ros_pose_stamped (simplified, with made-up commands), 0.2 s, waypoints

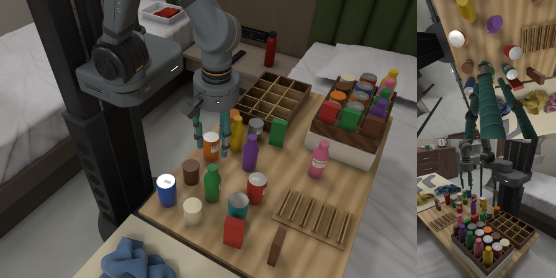R 420 -83 984, 0 1 -100, 83 56 1, 62. Base. Camera 719 -603 1562, -38 62 -69, 85 53 0
pose: {position: {x: 0.4201, y: -0.0826, z: 0.9838}, orientation: {x: -0.469, y: -0.883, z: -0.006, w: 0.004}}
gripper: {position: 0.0618}
base: {forward: 0.0000, left: 0.0000, turn_left: 0.000}

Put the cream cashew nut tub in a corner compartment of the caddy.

pose: {position: {x: 0.4238, y: -0.1344, z: 0.9768}, orientation: {x: -0.533, y: -0.846, z: 0.000, w: 0.002}}
gripper: {position: 0.0677}
base: {forward: 0.0000, left: -0.0001, turn_left: 0.000}
